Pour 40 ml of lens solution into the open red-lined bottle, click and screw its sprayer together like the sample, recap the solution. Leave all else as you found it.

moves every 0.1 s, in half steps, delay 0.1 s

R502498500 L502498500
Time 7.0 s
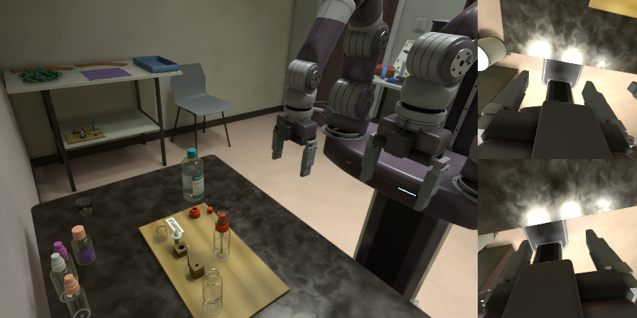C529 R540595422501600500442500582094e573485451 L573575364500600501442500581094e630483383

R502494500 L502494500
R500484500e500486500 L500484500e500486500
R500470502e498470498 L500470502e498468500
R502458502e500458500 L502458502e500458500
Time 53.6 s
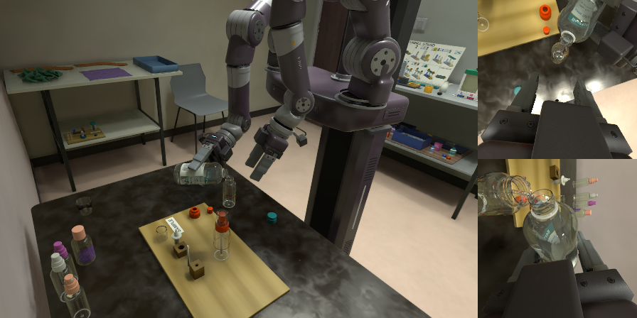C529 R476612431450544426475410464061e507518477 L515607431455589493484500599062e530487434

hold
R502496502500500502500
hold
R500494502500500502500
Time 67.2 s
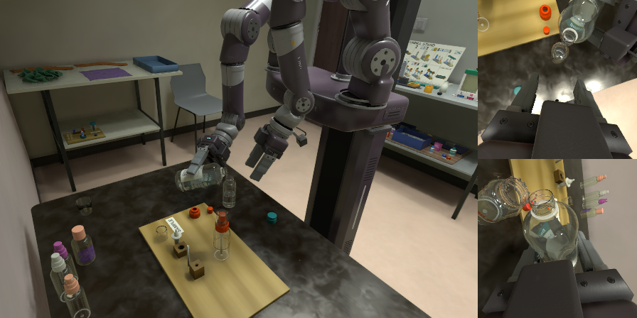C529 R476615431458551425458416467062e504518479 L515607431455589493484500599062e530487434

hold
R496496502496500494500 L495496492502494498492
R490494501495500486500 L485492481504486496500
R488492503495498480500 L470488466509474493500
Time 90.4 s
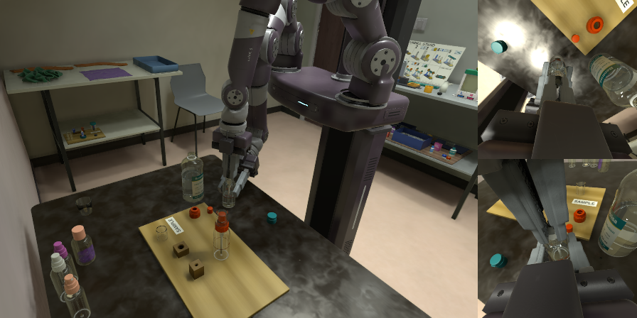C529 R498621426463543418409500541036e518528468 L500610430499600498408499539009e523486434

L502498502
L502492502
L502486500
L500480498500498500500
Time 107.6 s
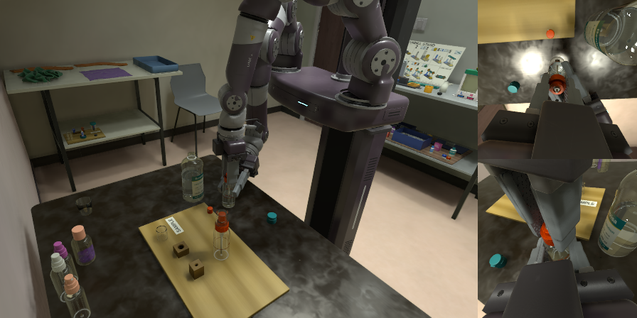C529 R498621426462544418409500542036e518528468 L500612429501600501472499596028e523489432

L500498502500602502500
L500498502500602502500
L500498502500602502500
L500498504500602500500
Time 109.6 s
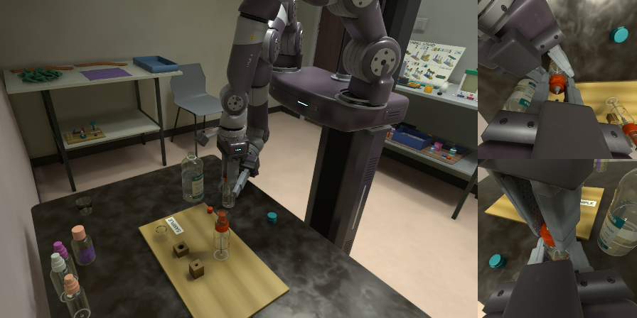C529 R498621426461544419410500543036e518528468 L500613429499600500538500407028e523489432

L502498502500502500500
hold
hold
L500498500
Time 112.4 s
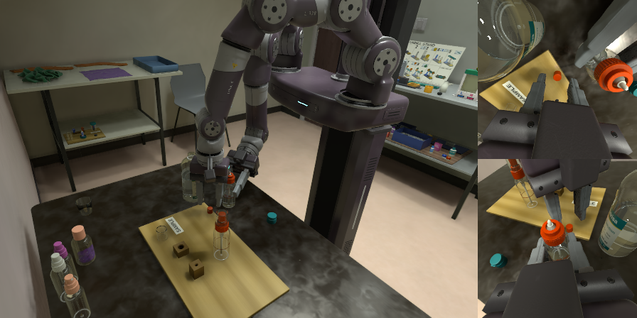C529 R498621426463544418409500541036e518528468 L487624417500600500599500490027e516504424

L502524500
L502526500
L500520500498498502500
L500510500
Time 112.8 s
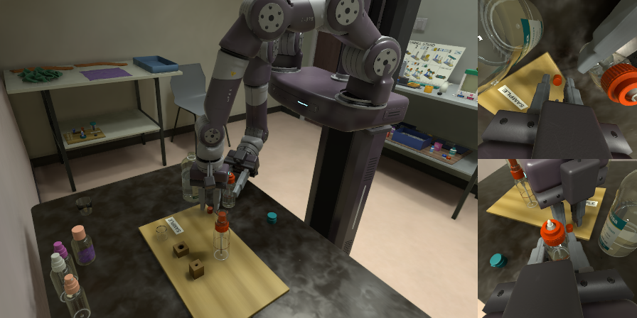C529 R498621426463544418409500541036e518528468 L487629417500600501599500490026e515508424

L502502502
hold
hold
hold
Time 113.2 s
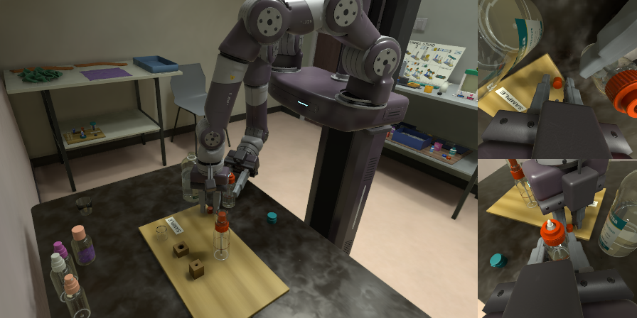C529 R498621426463544418409500541036e518528468 L487631417500600500600500491026e514509424

L500498500500500500474
hold
hold
hold
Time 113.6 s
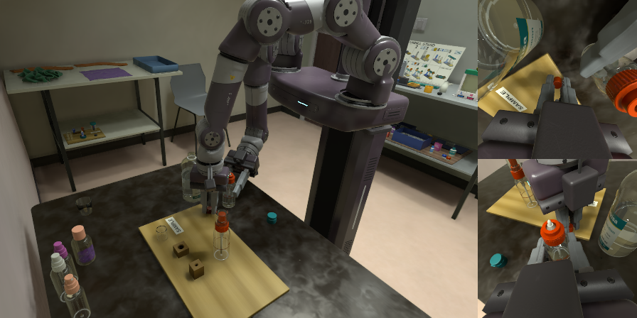C529 R498621426463544418409500541036e518528468 L487631417500600500600500491014e514509424

hold
hold
hold
hold
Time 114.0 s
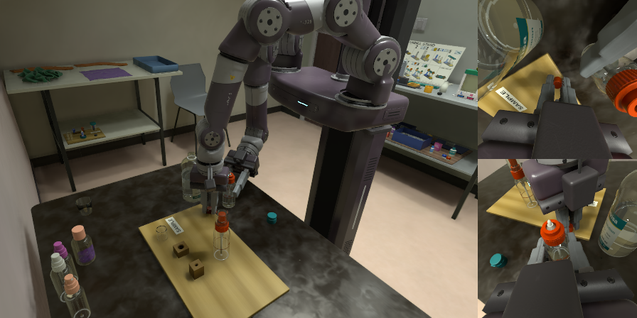C529 R498621426463544418409500541036e518528468 L487631417500600500600500491014e514509424

L502492502
L502482502
L502460502
L502436500
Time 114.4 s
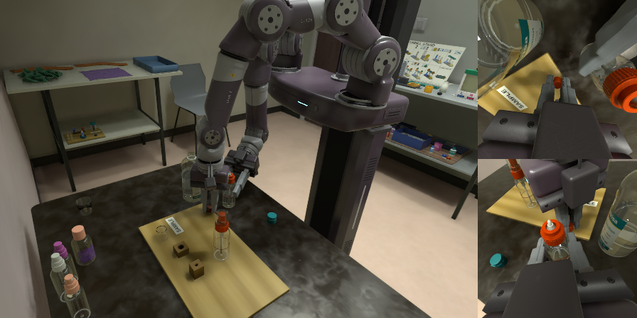C529 R498621426463544418409500541036e518528468 L487629417499600500600500491014e515508424

L504416502500502500500
L508402507
L519406517500504498500
L534426532500506498500
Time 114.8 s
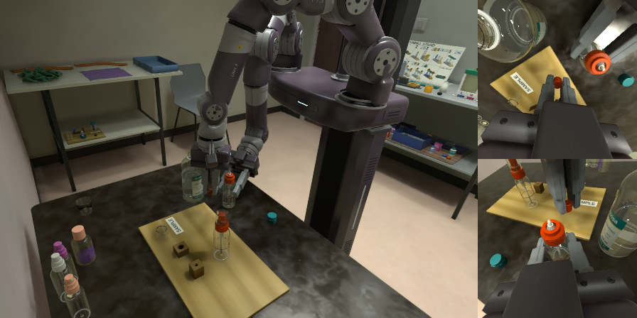C529 R498621426463544418409500541036e518528468 L488612417499600499599501490014e521493426

L543454543500508498500
L547480547500512498500
L539498541502510500500
L526504528502506500500
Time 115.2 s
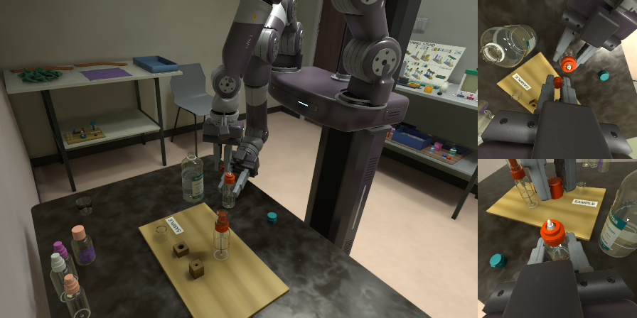C529 R498621426463543418409500541036e518528468 L496601425499600499599501483014e528481432

L515504515500504498500
hold
hold
L502498500
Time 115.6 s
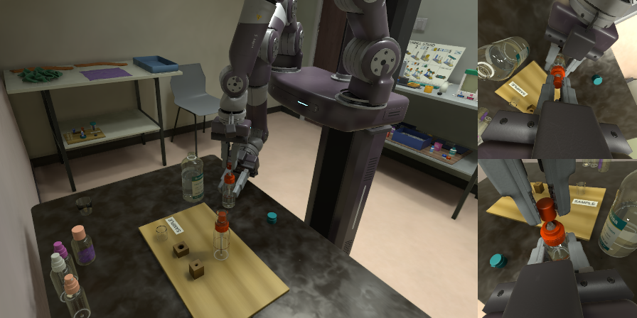C529 R498621426463544418409500541036e518528468 L500602429500600499598500480014e529481434

hold
L502500500
L502506496
L502508496
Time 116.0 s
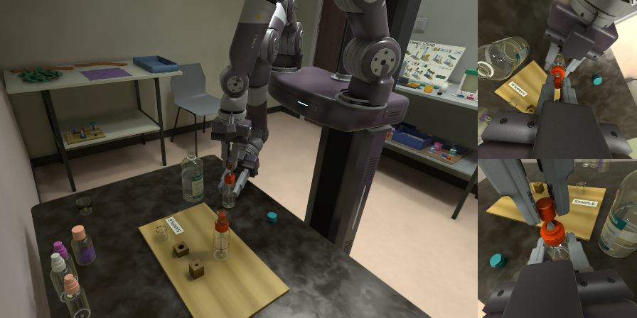C529 R498621426463544418409500541036e518528468 L500602429500600499598500480014e529481433

L500508498
L500506502
L502506502
L502508502
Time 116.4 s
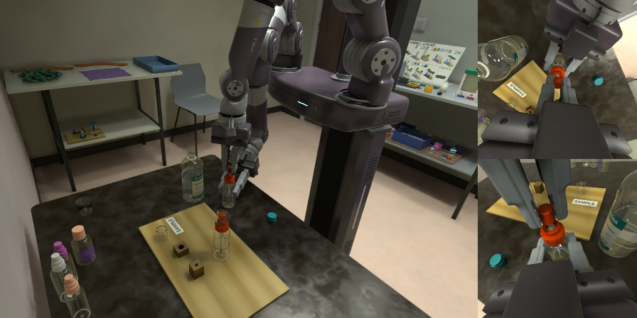C529 R498621426463544418409500541036e518528468 L500604428500600499598500480014e528482433

L502510500
L502516500
L502522500
L502528500
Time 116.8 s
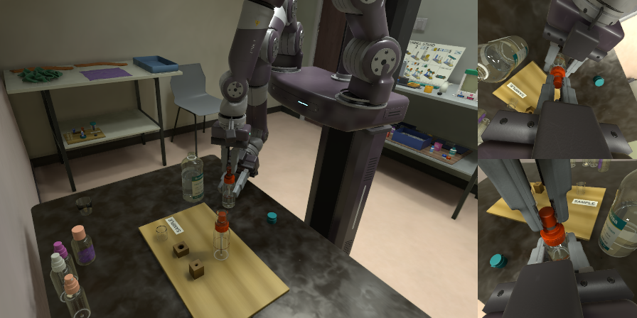C529 R498621426463544418409500541036e518528468 L500605428499600499598501480014e527483433

L502534502
L502532502
L502526500
L502516500
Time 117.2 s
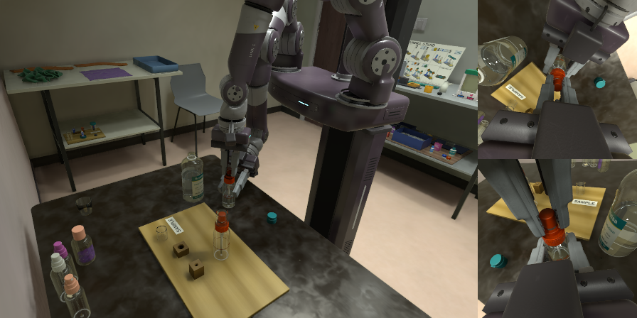C529 R498621426463544418409500542036e517528468 L500607428499600499598501480015e526485433

L502506500
L502498500
L502490500
L502484502
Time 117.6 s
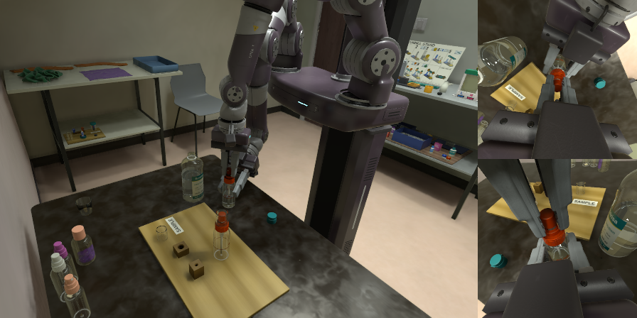C529 R498621426463544418409500541036e518528468 L500607428499600499598500480014e526485433

L502486502
hold
L502498500
hold
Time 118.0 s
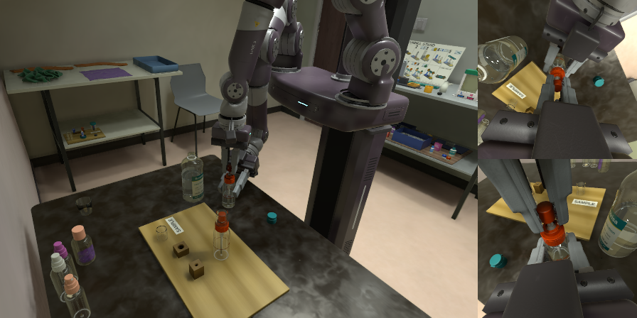C529 R498621426463544418409500541036e518528468 L500605428500600499598500480014e527483433

hold
L502504502
L502508502
L500512502
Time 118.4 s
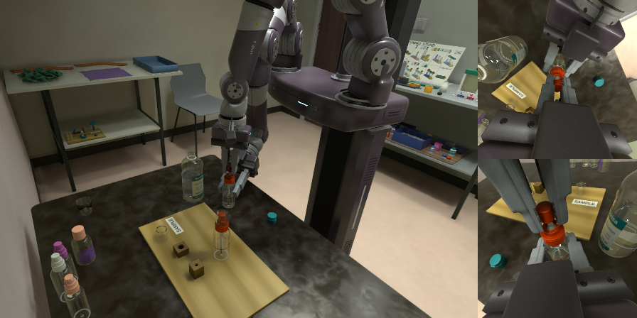C529 R498621426463544418409500541036e518528468 L500606428500600499598500480014e527484433

L500516502
L502522502
L504528500
L504526500502500500500
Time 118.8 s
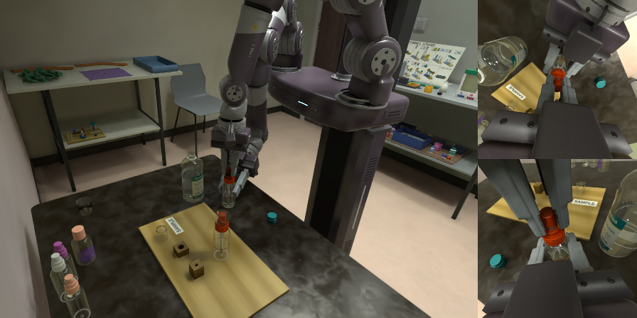C529 R498621426463543418409500542036e518528468 L500607428499600499598501480014e526485433

L504522500
L504512500
L504500500
L504490500
